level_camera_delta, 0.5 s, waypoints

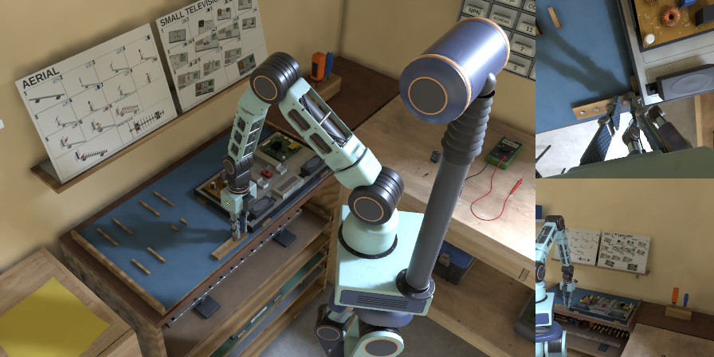R -70 1257 1133, -1 100 0, 66 0 75, 19. Base. Camera 1299, 1 68 74, 100 -1 0

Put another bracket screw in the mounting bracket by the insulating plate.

R500502500500500500481 B500500500
